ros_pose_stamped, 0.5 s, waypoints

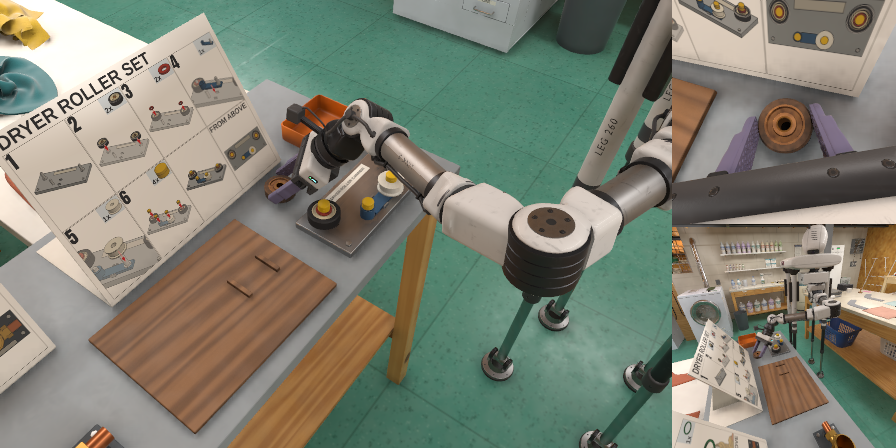R 636 -513 23, 42 -55 -72, -78 -62 1, 56. Base. Camera 1085 114 763, -46 -49 -74, -73 68 1
pose: {position: {x: 0.6362, y: -0.5127, z: 0.0225}, orientation: {x: 0.837, y: -0.402, z: 0.332, w: 0.168}}
gripper: {position: 0.0558}
base: {forward: 0.0000, left: 0.0000, turn_left: 0.000}

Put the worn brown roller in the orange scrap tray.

pose: {position: {x: 0.6315, y: -0.5150, z: 0.0544}, orientation: {x: 0.834, y: -0.407, z: 0.331, w: 0.169}}
gripper: {position: 0.0397}
base: {forward: -0.0001, left: -0.0002, turn_left: 0.000}
